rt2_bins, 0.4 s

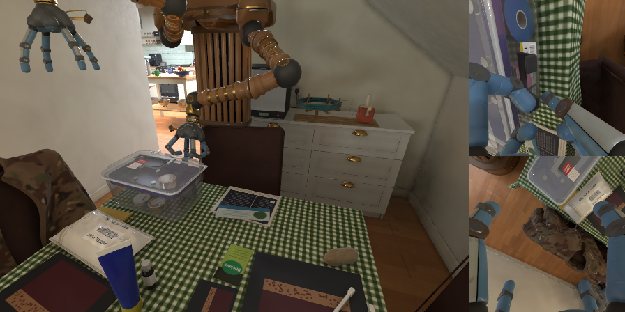R 766 -241 522, 5 5 -100, 98 -20 4, 195, tips 0 -110 179, 109 0 179, 0 109 179, -109 0 179. L 565 71 103, 42 -3 -91, -69 -66 -30, 14, tips 0 0 179, 34 0 132, 0 -34 132, -34 0 132. Camera 1386 584 572, -86 -29 -42, -32 95 -1

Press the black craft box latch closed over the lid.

0 128 128 128 128 128 128 0 128 128 128 128 128 128 128 128 128 128 128 128 134 124 151 128 128 128 236 128 129 128 128 128 128 128 128 128 128 128 128
